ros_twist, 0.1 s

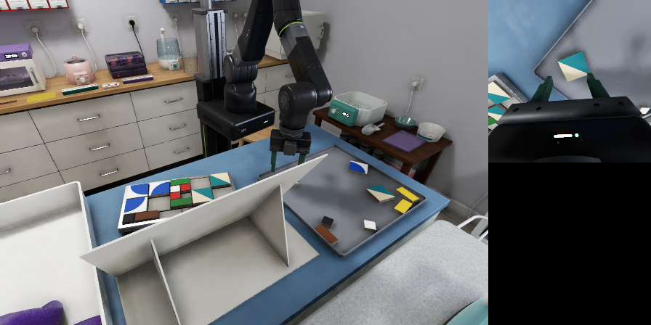R 536 -204 59, 0 -1 -100, 74 68 -1, 67. Base. Camera 944 -711 541, -62 52 -58, 64 77 1

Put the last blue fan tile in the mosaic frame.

twist: {linear: {x: 0.105, y: 0.222, z: -0.004}, angular: {x: -0.03, y: -0.04, z: -0.27}}
gripper: {position: 0.067}
cmd_vel: {linear: {x: 0.000, y: 0.000}, angular: {z: 0.00}}
